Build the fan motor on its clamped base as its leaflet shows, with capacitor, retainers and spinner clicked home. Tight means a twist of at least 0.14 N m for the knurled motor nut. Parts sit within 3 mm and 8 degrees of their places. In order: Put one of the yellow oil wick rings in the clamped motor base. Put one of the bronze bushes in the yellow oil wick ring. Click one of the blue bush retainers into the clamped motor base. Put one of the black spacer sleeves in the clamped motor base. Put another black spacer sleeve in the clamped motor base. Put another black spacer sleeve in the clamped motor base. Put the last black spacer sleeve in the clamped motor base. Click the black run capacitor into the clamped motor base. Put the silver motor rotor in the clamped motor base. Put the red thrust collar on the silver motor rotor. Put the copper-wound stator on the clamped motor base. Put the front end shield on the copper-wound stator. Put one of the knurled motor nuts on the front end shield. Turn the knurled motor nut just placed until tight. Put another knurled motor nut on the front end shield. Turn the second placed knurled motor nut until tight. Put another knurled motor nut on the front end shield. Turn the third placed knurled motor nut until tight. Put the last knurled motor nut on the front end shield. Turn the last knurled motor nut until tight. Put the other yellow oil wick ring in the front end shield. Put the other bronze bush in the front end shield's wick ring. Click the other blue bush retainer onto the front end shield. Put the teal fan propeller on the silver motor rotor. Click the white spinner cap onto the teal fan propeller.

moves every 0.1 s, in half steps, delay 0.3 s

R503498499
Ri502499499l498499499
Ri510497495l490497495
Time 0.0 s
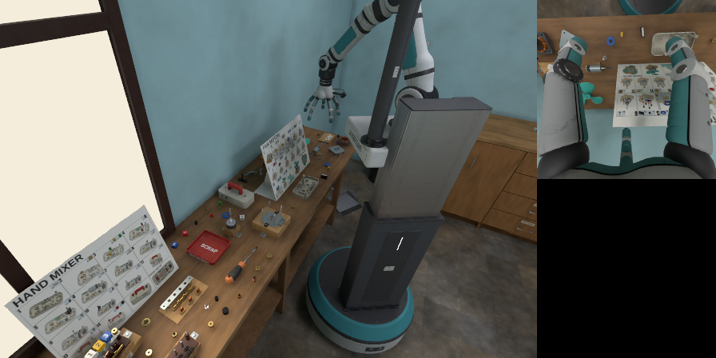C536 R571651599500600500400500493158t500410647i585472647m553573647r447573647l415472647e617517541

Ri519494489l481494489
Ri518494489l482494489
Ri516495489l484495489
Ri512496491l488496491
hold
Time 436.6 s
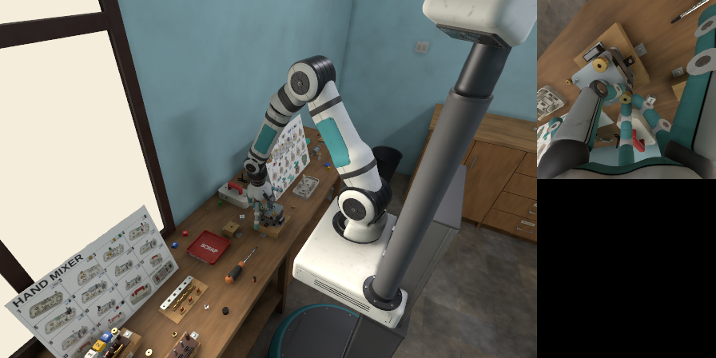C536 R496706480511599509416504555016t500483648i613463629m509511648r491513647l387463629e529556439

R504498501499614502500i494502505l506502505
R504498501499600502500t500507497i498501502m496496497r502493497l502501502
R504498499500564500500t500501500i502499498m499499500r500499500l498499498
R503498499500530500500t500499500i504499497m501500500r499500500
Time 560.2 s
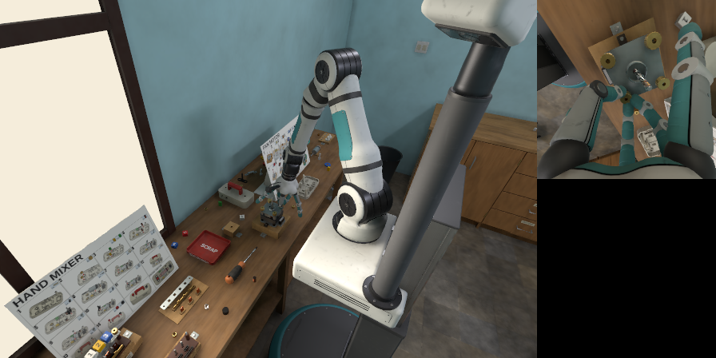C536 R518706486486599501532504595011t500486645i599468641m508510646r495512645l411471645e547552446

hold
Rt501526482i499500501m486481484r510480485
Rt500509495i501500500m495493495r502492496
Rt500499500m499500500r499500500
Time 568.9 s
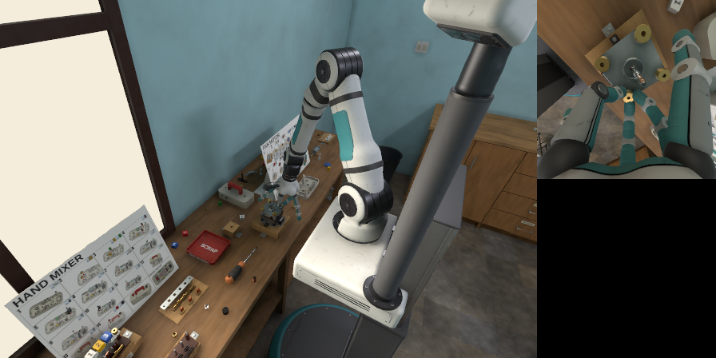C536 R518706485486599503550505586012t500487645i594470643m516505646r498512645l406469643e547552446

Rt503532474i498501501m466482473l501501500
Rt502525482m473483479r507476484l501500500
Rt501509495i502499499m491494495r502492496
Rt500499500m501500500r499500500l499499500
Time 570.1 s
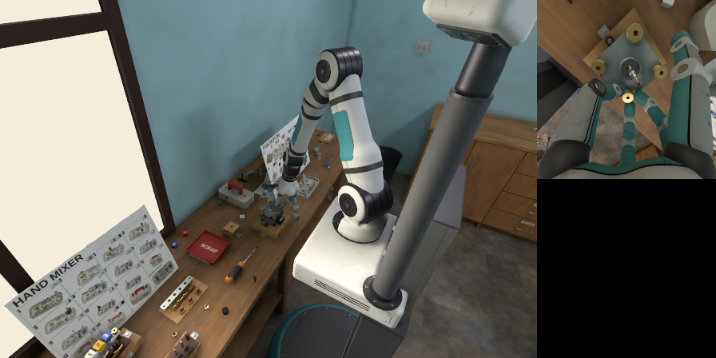C536 R518706485486599504555504584019t500483646i592470644m517508646r496515645l408470644e547551445

R500498500501460498500i509497492m498502501l489496491
R499498502501426496500i506498495m498501500l492497494
R499498502499412497500i504499497l494498495
R499498502498410499500
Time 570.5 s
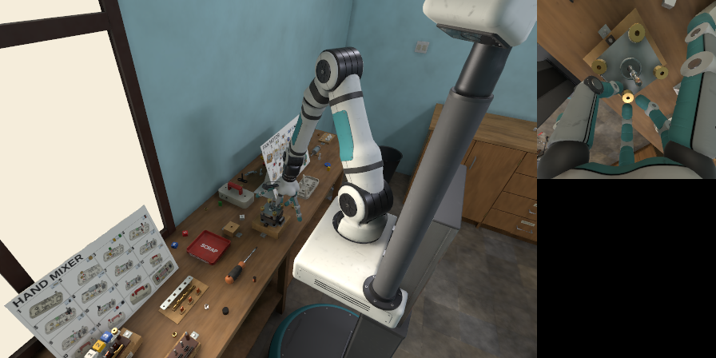C536 R518706485487599503549504587028t500478647i607465634m514517647r488518646l395466635e547552445

R499498504499410502500
R499500502499418504500t500502500m499498500r501499500
R500500500499450502500t500505500m497495500r502496500
R500498500500482500500t500505500
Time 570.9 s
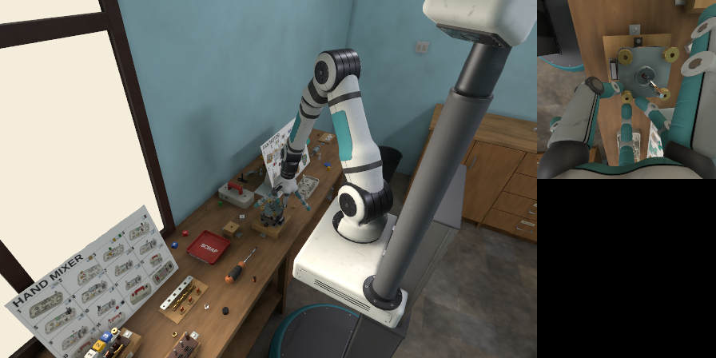C536 R518706485489599494485504599027t500479647i613463629m513518647r488517646l389464631e547553447

Rt500505500m496495500r503496500
R503498499m496495500r503496500
Rt500500499m496495499r503496500
Rt500502499m498498499r501499500
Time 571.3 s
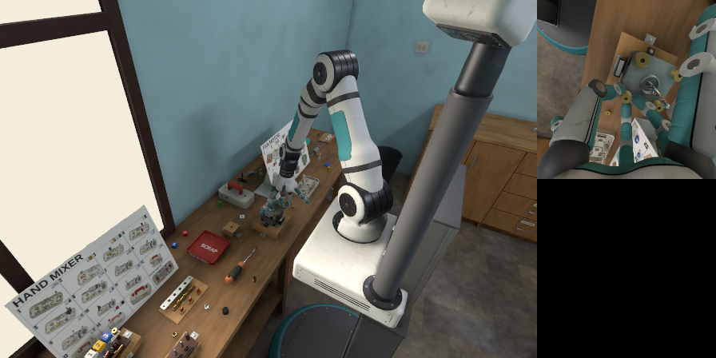C536 R517706486490599490454504589019t500483647i613463629m510514647r489514647l390464631e546554449

Rt500516492i499500501m491489492r507490493l499500499
Rt500528481i496501503m485479482r514481484l502501502
Rt500535471i493502506m480473473r518475475l505502504
Rt500534472r518475477l506502505
Rt500533473i494502505r517475477l506502505
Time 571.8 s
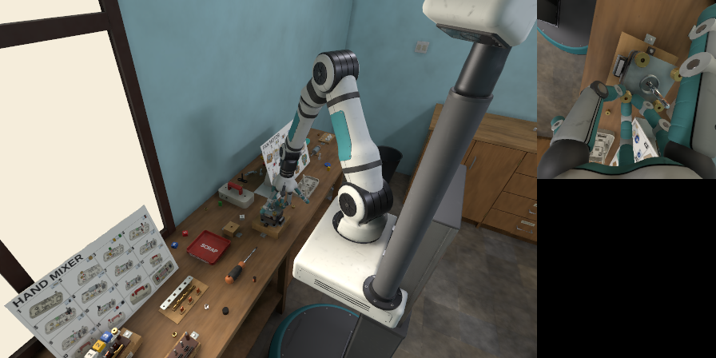C536 R518706486490599490454504589013t500485647i612464630m509511647r492512647l390464632e546554449

R500496500500504500500i494502505m478475475l506502505
R502496501500524500500i494502505l504501503
R503496499500546500500i495502504m478476475
R503496499499554502500i498501502m476476475
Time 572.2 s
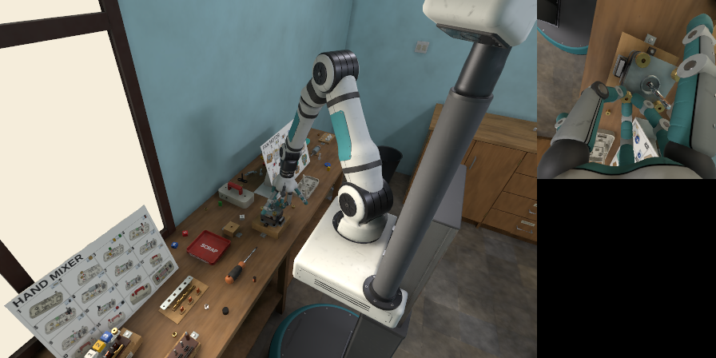C536 R518706485490599490455504589011t500487646i605466636m510509647r493511646l397466637e546554449

R503498499499554502500
R504496499500554500500m474479475r513472478
R507496498500554500500t501531474m474484477r512471477
R507496498500556500500t501531474m472486478l501500500
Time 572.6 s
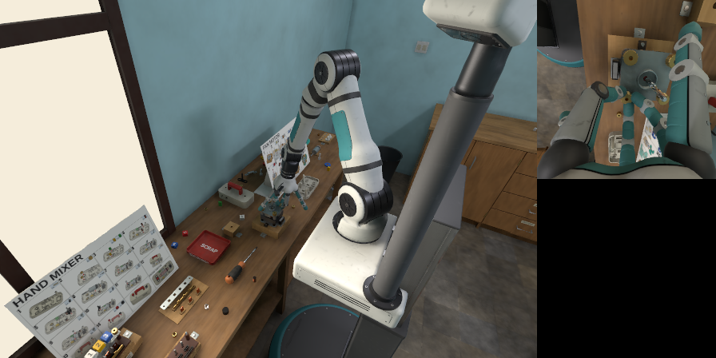C536 R517706485487599494486504599011t500487646i599468640m512506646r495513645l400467640e547553448

R509496499500556500500t501530475m471487479r509468476
R509496499500554500500t502530476m470489479r508466475
R507496498500550500500t502529476r506465475l504502502
R508494501502532501500t503529476m469493480r503463474l506502503
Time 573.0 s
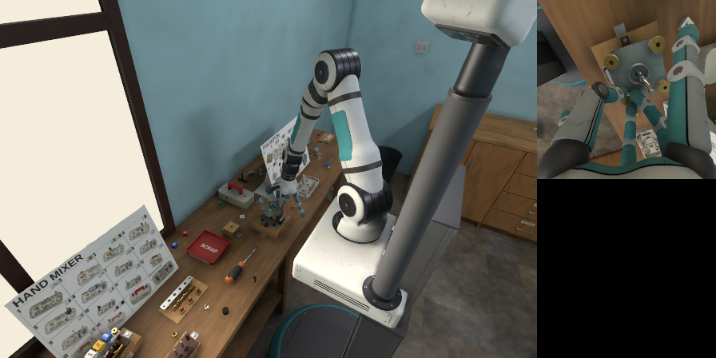C536 R517706485486599499528504596011t500489644i598468641m513502644r500516645l401468640e547552447

Rt503529476m475501489r502461473l506502504
R510496501m483493487r506470480l506502503
hold
Rm485492487r506472480l501501500
